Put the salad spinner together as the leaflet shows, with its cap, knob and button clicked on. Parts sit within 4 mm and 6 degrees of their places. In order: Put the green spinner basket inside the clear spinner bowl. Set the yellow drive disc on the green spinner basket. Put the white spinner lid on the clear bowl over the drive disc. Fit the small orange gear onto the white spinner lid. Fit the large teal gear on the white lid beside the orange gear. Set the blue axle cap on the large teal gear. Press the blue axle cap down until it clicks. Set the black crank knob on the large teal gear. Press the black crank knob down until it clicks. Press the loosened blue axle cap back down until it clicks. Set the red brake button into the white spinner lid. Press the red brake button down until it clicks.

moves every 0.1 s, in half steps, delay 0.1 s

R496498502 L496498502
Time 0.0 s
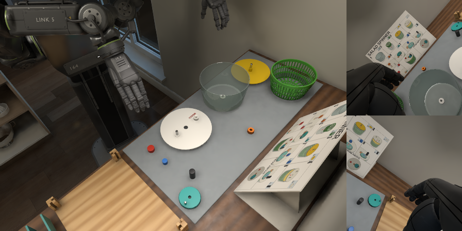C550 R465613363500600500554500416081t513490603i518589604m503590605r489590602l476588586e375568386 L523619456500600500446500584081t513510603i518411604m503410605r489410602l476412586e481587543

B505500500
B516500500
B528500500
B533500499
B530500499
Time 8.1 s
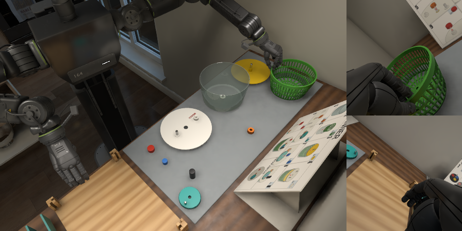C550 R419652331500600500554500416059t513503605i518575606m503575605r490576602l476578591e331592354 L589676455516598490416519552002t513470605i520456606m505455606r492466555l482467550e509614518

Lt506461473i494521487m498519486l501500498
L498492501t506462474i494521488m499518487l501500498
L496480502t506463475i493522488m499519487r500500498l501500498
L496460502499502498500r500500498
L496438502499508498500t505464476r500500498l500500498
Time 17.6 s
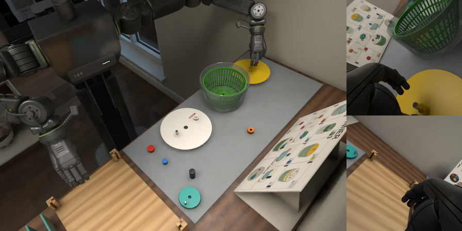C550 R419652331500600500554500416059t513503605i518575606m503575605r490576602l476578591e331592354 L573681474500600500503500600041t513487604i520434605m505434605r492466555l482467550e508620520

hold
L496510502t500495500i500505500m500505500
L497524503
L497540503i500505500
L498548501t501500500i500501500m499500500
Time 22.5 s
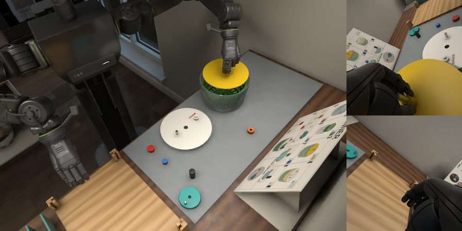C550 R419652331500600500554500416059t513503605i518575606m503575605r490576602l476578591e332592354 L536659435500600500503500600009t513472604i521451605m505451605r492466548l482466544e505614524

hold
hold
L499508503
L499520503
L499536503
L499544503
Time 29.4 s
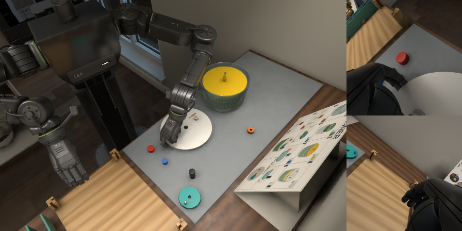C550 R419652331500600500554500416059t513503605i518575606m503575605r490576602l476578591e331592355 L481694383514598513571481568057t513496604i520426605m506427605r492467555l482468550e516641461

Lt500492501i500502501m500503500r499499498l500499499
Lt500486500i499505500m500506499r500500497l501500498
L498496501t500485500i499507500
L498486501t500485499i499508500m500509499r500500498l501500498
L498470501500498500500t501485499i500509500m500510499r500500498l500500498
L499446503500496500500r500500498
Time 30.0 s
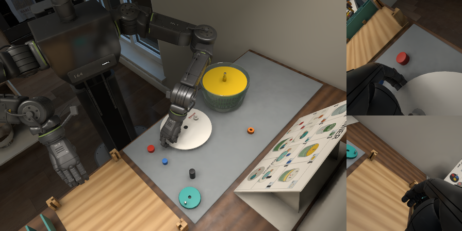C550 R419652331500600500554500416059t513503605i518575606m503575605r490576602l476578591e331592355 L481693383514598513571481568056t513494605i520426605m505427605r492466552l483467547e516641461

L499426503500494500500r500500498l500500498
L502402504502492499500e508454494
L502382504502490499500t500485499r500500498l500499498e511434495
L505368507502488499500e512410497
L508364509500484500500e511396506
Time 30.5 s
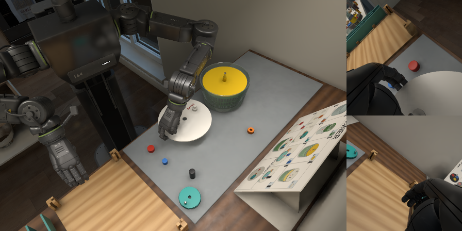C550 R419652331500600500554500416059t513503605i518575606m503575605r490576602l476578591e331592355 L481676383513598514567481571055t513495605i520427605m506427605r492467550l482467545e518631462

L514362513500482500500r499499499l500499499e506388515
L521362519500482500500e502384525
L533366527502482499500e497390534
L546376537502482499500e495402548
L565398550502480499500r500499499l500499499e495426563
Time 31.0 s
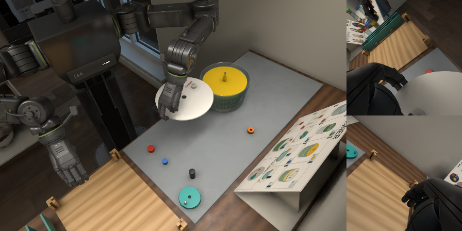C550 R419652331500600500554500416059t513503605i518575606m503575605r490576602l476578591e331592355 L486649386511598515558481579055t513495605i521427605m506427605r491466548l482466543e519609468

L584424564500480500500e496448580
L597460574500480500500e499480588
L606492578500482500500e501508589
L607520580502482499500
L606538578502484499500
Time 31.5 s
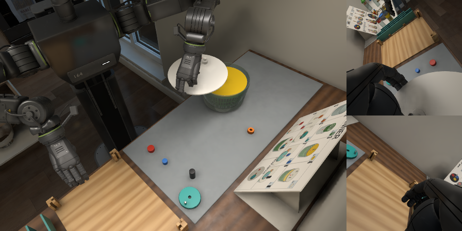C550 R419652331500600500554500416059t513503605i518575606m503575605r490576602l476578591e331592354 L501638397509598516549482585055t513495605i521427605m506427605r491465547l482465543e518604482

L601550576502484499500
L595556574501486497500
L583554566501488497500
L569550555501490497500
L552540541
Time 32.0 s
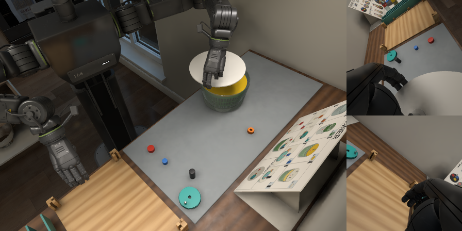C550 R419652331500600500554500416059t513503605i518575606m503575605r490576602l476578591e331592354 L523649413507598517539482590055t513495605i521427605m506427605r491465547l482465543e517613499

L534532529502494499500
L518518516
hold
hold
hold
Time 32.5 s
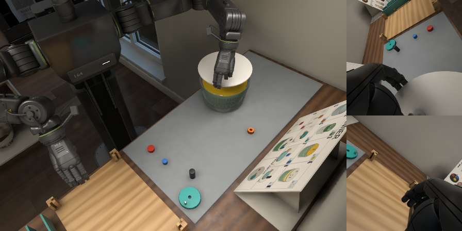C550 R419652331500600500554500416059t513503605i518575606m503575605r490576602l476578591e331592354 L529654418507598517536481592055t513495605i521427605m506427605r491465547l482465543e517615501

L498498501502500499500
hold
L498500501
L500510500502502499500
L503522501
L503532501
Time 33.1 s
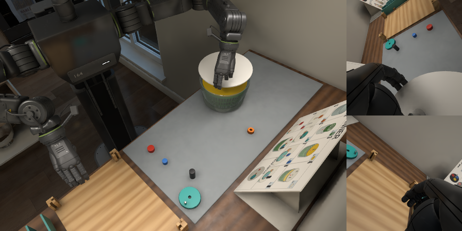C550 R419652331500600500554500416059t513503605i518575606m503575605r490576602l476578591e331592354 L529656418507598518536480591055t513495605i521427605m506427605r491465547l482465543e517615501

L502536499
L498538501
L498538501
L496536502
L496532502t501485500i498509500r500499499
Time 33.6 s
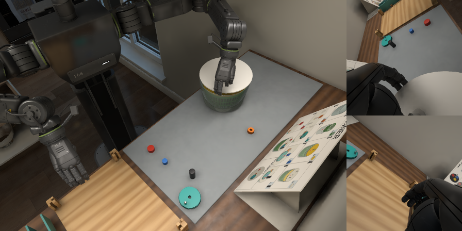C550 R419652331500600500554500416059t513503605i518575606m503575605r490576602l476578591e331592354 L530664418507598518536480591055t513495605i521427605m506427605r491465547l482465543e517617501

L496522502
hold
hold
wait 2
L498502501500502500500t500492500i500504500m500504500
L498504501t500499500i500501500m500501500
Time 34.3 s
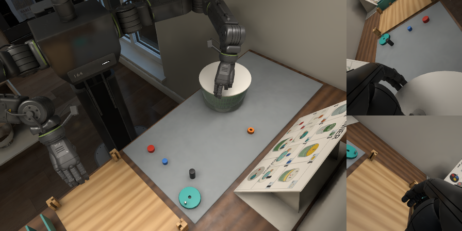C550 R419652331500600500554500416059t513503605i518575606m503575605r490576602l476578591e331592354 L530667418507598518536481591056t514495605i519427605m505427605r492464547l482465542e517617501

Lt500501500i500499500m500499500
Lt500501500i500498500m500498500
Lt500502500i500497500m500497500
L498498501t500502500i500497500m500497500
L498482501t499508500i500493500m500492500r500501503l500501503
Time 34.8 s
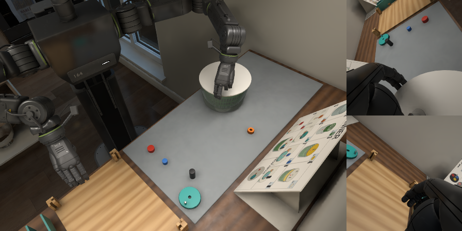C550 R419652331500600500554500416059t513503605i518575606m503575605r490576602l476578591e331592354 L530667418507598518537481591061t514498605i520424605m505425605r492464547l482465542e517618501

L500466500499498498500l500501502
L507454491497488499500t499504500r500502506l501502505
L517452479497476497500r500501503l500501502e502478484
L529458466497464497500t500499500l501502503e506478473
L540466457495456498500r500500502l501501502
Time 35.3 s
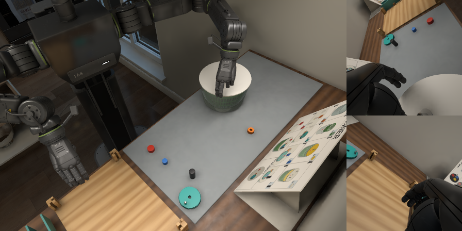C550 R419652331500600500554500416059t513503605i518575606m503575605r490576602l476578591e331592354 L531662416507598518532481593075t513505605i520418605m505417605r492466552l482467547e517616500

L543478453495452498500l501501502
L542486451492452497500
L541494454494450496500r500500502l500500501
L537500456493450494500
L536506458493450494500
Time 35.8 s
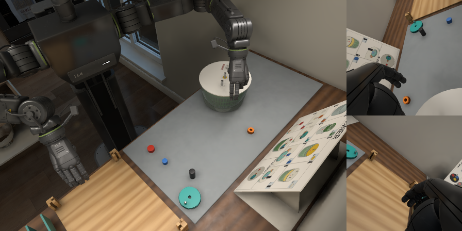C550 R419652331500600500554500416059t513503605i518575606m503575605r490576602l476578591e331592354 L540657406502599516498484599074t513504605i520418605m505417605r492466554l482468549e519613493

L535512459492450497500l500499501
L534516462492450497500
L532520462492450497500e503492466
L531524465494448496500
L528528468493450494500
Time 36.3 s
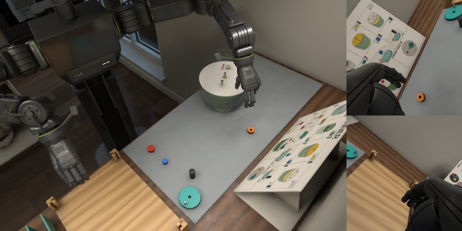C550 R419652331500600500554500416059t513503605i518575606m503575605r490576602l476578591e331592354 L547660398499599512464489593074t513504605i520418605m505417605r492466555l482467550e520612486

L525534472493450494500
L523538473493450494500
L520544476494450496500
L518546477492450497500
L516550482492450497500
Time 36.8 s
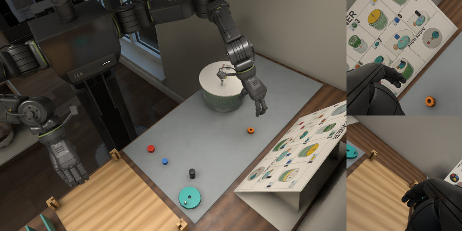C550 R419652331500600500554500416059t513503605i518575606m503575605r490576602l476578591e331592354 L552667392499600508437493577074t513504605i520418605m505417605r492466555l482467550e520612480

L513552484492450497500
L510558487494450496500e498510451
L509562490494450496500
L508564492494452496500
L505564496494456496500
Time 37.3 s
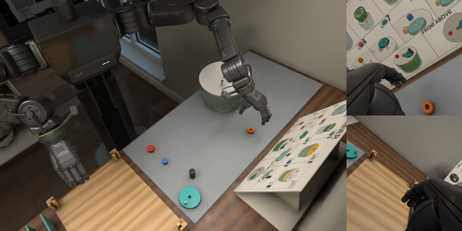C550 R419652331500600500554500416059t513503605i518575606m503575605r490576602l476578591e331592355 L556679389498600503412497548074t513504605i520418605m505417605r492466555l482467550e520615470

L501556497496464495500
L500544500497474497500
L498526501
hold
hold
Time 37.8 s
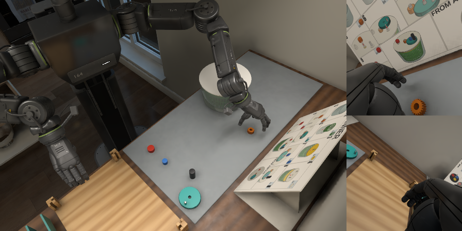C550 R419652331500600500554500416059t513503605i518575606m503575605r490576602l476578591e331592355 L556689388500600500404500529074t513504605i520418605m505417605r492466555l482467550e519619465

hold
hold
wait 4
L496498502500494500500t500495500i500505500m500505500
L496498502500488500500t500490500i500511500m500511500
L498498501500480500500t500490500i500511500m500512500
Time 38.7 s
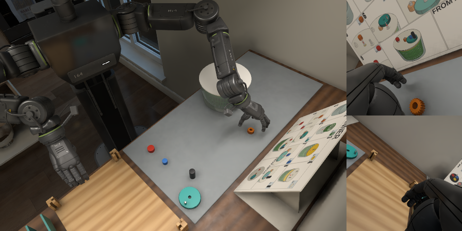C550 R419652331500600500554500416059t513503605i518575606m503575605r490576602l476578591e331592355 L556689388500600500404500528069t513502605i520420606m505420605r492466555l482467550e519619465

L498498501500474500500t500491500i500510500m500510500
L498498501500468500500t500498500i500504500m500505500
L499500503500466500500t500497500i500503500m500503500
L497510503500472500500
L497524503500482500500
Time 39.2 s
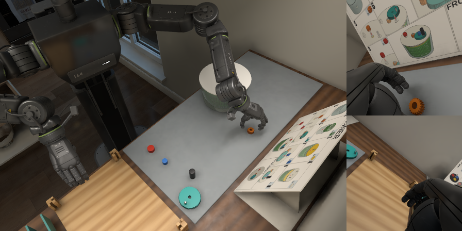C550 R419652331500600500554500416059t513503605i518575606m503575605r490576602l476578591e331592355 L556690388500600500400500509048t513492605i520432605m505432605r492466555l482467550e519620461

L499534503t500497500
L498536501i500502500m500503500e495512483
L499526503t500500499i501500500m500500499
Lt500498500i500502500m500501500
Lt500499500i500499500m500499500
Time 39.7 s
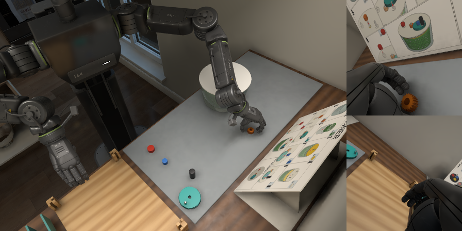C550 R419652331500600500554500416059t513503605i518575606m503575605r490576602l476578591e331592355 L556696388500600500400500503044t513490604i520433606m505433605r492466555l482467550e518622458

Lt500499500
L498498501m500499500
hold
Lt500497500i500503500m500503500
Lt500492500i500509500m500509500
Lt500488500i500512500m500512500
Lt499488500i500513500m500512500
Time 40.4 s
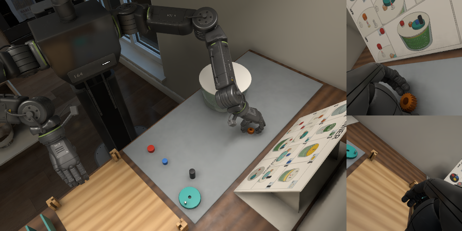C550 R419652331500600500554500416059t513503605i518575606m503575605r490576602l476578591e331592355 L556696388500600500400500503030t513482605i520440606m505440605r492466555l482467550e518622458

Lt499489500i500506500
Lt500496500i500506500m500505500
Lt500499499i500502499m500502499
Lt501494498i499505499m500504498r500500499l500500499
Lt502487496i499506498m500506497r500500497l500500498
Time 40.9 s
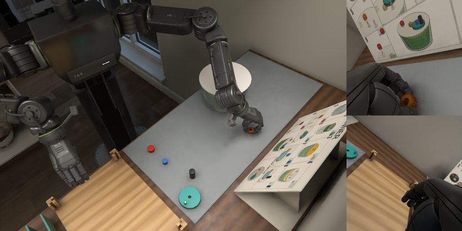C550 R419652331500600500554500416059t513503605i518575606m503575605r490576602l476578591e331592355 L556696388500600500400500503017t512477605i520448605m505447605r492466555l482467550e518622458

Lt502485495i499506498m500506497
L499496503t502485495i499508497m499508497l501500498
L499484503i499508498r500500498l501500498
L497468503500502500500t501486496r500500498
L496444506500510500500r500500498l500500498
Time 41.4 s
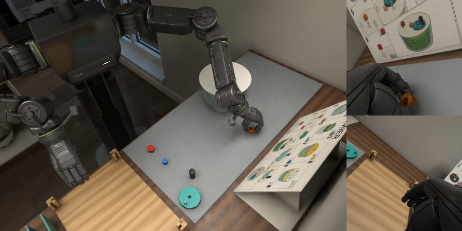C550 R419652331500600500554500416059t513503605i518575606m503575605r490576602l476578591e331592355 L556694388500600500400500503014t513475604i520449606m505447605r492466551l483467547e518621459

L492420512500518500500
L487398525500526500500r500500498l500500498
L483386540499534498500e510450583
L474386557500540500500e507456602
L469392570500542500500r500499498l500499498
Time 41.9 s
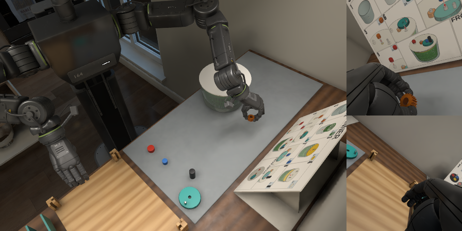C550 R419652331500600500554500416059t513503605i518575606m503575605r490576602l476578591e331592355 L554676393500600500402500521014t513475604i520449606m505448605r492466549l482467545e520613472

L463402581500544500500
L460412589500546500500
L455424598500546500500
L452436606501546502500t500486495r499499499l500499500
L450446611501546502500
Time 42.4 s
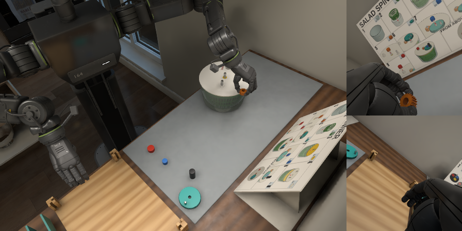C550 R419652331500600500554500416059t513503605i518575606m503575605r490576602l476578591e331592355 L547660409500600500412501547014t513475604i520449606m505448605r492465547l482466543e519613493

L448458616503544501500
L450472611502538499500
L454486600500532500500
L463502577501522502500
L475512552501516502500
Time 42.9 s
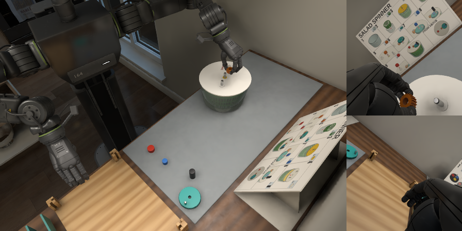C550 R419652332500600500554500416059t513503605i518575606m503575605r490576602l476578591e331592354 L537653431501600499428501570014t512475604i520449606m505447605r491465547l482465543e508624521

L485512531
hold
hold
hold
hold
L496508502
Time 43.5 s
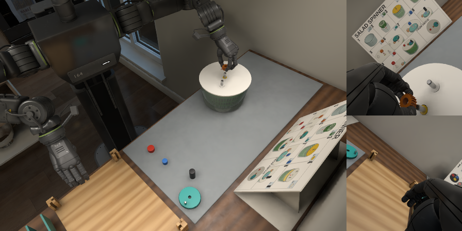C550 R419652331500600500554500416059t513503605i518575606m503575605r490576602l476578591e332592354 L536655435500600500431500573014t512475604i520449606m505447605r491465547l482465543e505626525

L494518502e497510503
L494528502
L496530502
L496532502
L496532502
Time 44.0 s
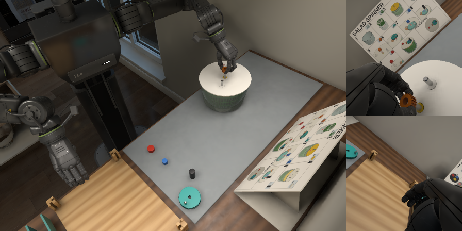C550 R419652331500600500554500416059t513503605i518575606m503575605r490576602l476578591e331592354 L535659435500600500431500573014t512475604i520449606m505447605r491465547l482465543e504628525

L496530502
L496526502t502486496i498508497r500499500
hold
L498508501
L498502501
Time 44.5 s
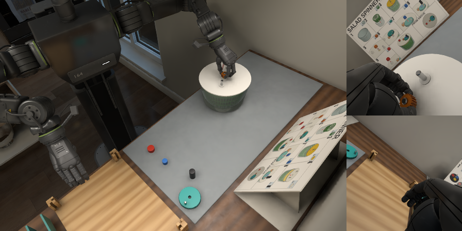C550 R419652331500600500554500416059t513503605i518575606m503575605r490576602l476578591e331592354 L535665435500600500431500573014t512475604i520449605m505448605r491464547l482465543e504628526

hold
Lt502490497i499505498m501505498
hold
Lt501492498i499504499m500503499
L496500502t500497500i500502500m499501500
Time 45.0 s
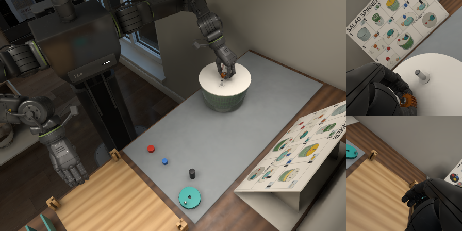C550 R419652331500600500554500416059t513503605i518575606m503575605r490576602l476578591e331592354 L535665435500600500431500573015t513476604i520449605m505448605r491464547l482465543e504628526

L496502502t499500500i500500501m499500500
Lt499501500i500499500m500499500
L498500501t500502499i500499499m500498499
Li500498499m500497499
L498496501t500505500i500492500m500494500r500501501l500501501
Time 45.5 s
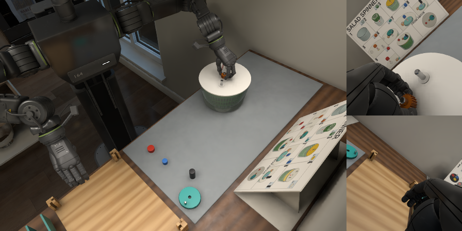C550 R419652331500600500554500416059t513503605i518575606m503575605r490576602l476578591e331592354 L535665435500600500431500573019t512478604i520447605m505446605r491464547l482465543e504628526

L498484501t500510501i500487500m500489501l500500502
L497470497t500515501i500483500m500485501r500502505l500501503
L488462477500502500500t500518500i500482500m500483500r500501504
L479464450500504500500t500519500i500482500m501482500l501502504
L467476418500506500500t501518498i500483499m501482499r500500502
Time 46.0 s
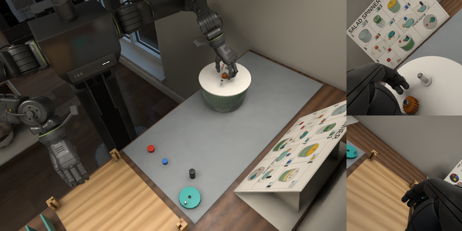C550 R419652332500600500554500416059t513503605i518575606m503575605r490576602l476578591e332592354 L535661433500600500432500573056t512495605i520426606m505427605r491466551l481466546e506626523

L458488392500508500500m500487500
L452500375500510500500i500493499r500500502l500500502
L450510369500512500500m500497500e552440377
L447516368499514498500t500501500r500500502e543442373
L447520368497514499500e533448364
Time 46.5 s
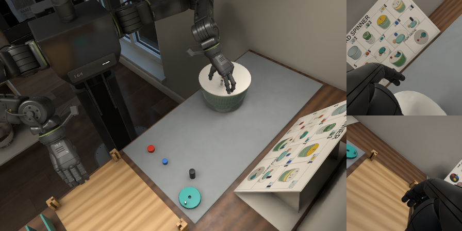C550 R419652331500600500554500416059t513503605i518575606m503575605r490576602l476578591e332592354 L527660411500600501436499577081t513510603i520411604m505411605r491466554l482467550e517615502

L448524370497514499500e523458362
L448526370498514501500r500500501e513466359
L448528370498516501500e504476357
L447530368498516501500
L448532370497516499500
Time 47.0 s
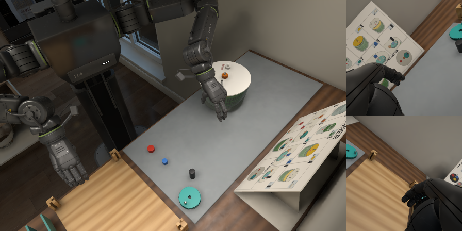C550 R419652331500600500554500416059t513503605i518575606m503575605r490576602l476578591e331592354 L517665384500600501444499583081t513510603i520411604m505411605r492466555l482467550e519608475

L448534370497516499500
L448534370497514499500
L450536369497514499500e459518365
L451538371497514499500e450520369
L452540373497514499500
